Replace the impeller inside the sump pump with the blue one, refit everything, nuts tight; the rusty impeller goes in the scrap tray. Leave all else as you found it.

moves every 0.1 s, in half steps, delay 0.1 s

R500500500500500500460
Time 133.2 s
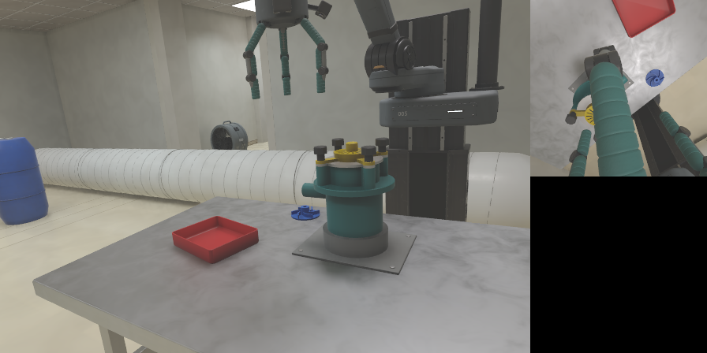C514 R511503427499600500416500554128e557425466

R501500498500512500460
R504502497500528500460
R509504496500556500460
R513506493500584500460
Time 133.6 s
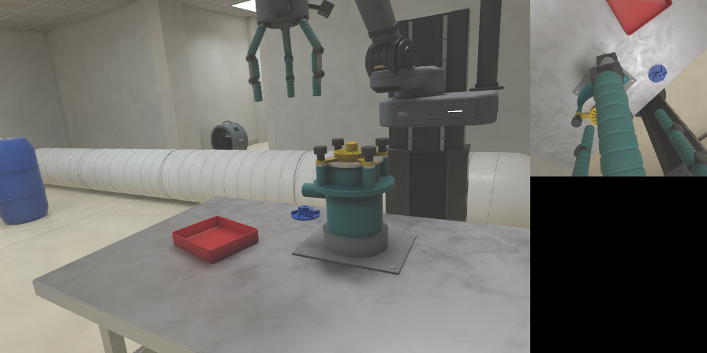C514 R512503427499600500425500566110e557425465

R516508490500602500460
R520510487500610500460
R523514485500610500460
R529518483500610500463
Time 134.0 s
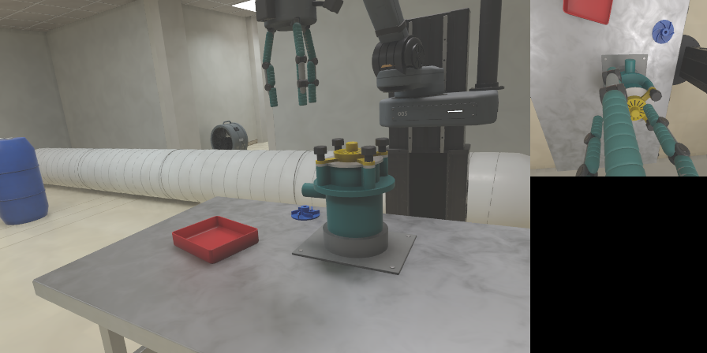C514 R516505425500600500493500600074e561424463

R529520481502612501500
R527520482502612501500
R522520487500610500500
R518520491500610500500
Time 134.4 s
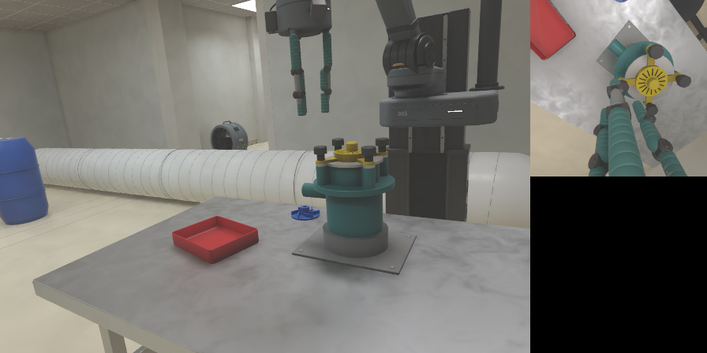C514 R522510421500600500570500571042e566425458

R512516495500612500500
R508514493500612500500
R504512496502608501500
R504510497502604501500
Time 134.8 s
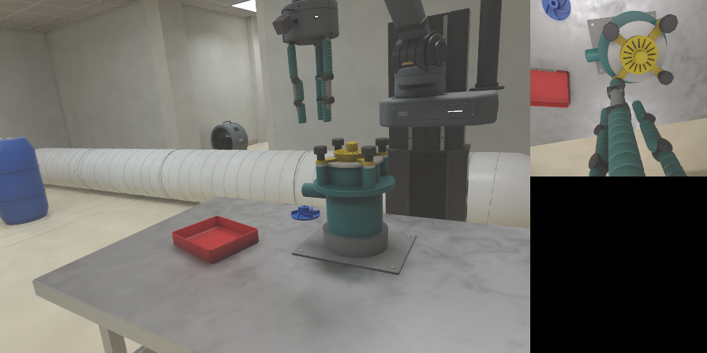C514 R524513419500600499600500495042e569426455

R503508499500586500500
R502506501500558500500
R500504500502532501500
hold
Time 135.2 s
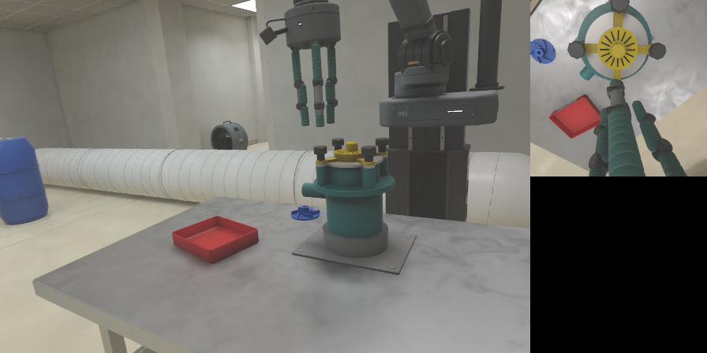C514 R525515419500600500582500443042e571427454

hold
hold
R500510500
R500522500
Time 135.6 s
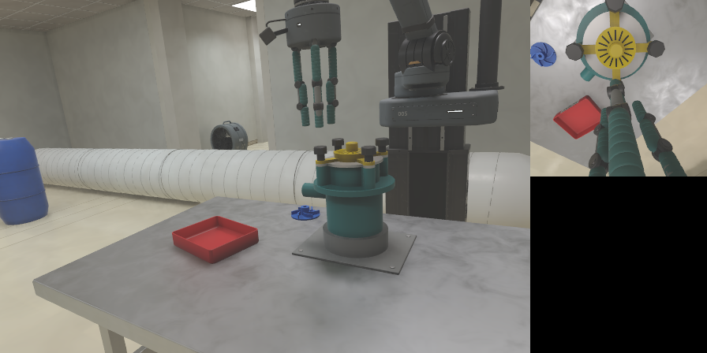C514 R525515419500600500581500441042e571427453

R501536498
R501546498
R503546499
R502538501
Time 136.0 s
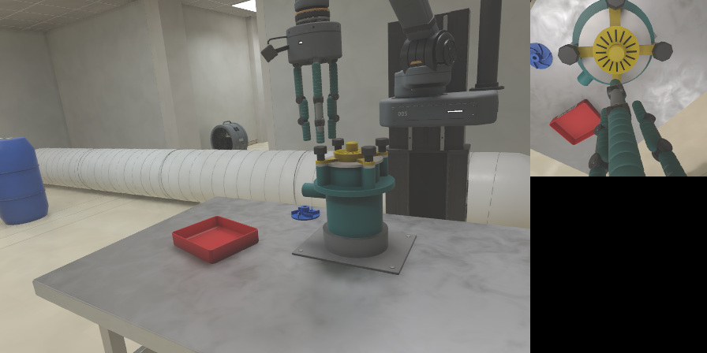C514 R525524419500600501581500441042e569429451

R500526500
R500516500
R500508500
hold
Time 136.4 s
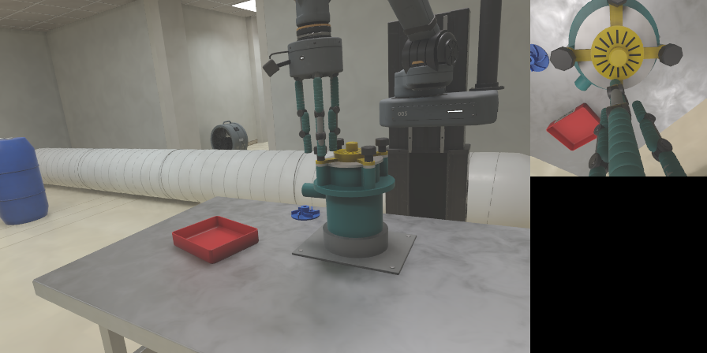C514 R525529419500600500581500441042e568430450

hold
hold
R500500500498500499474
hold
hold
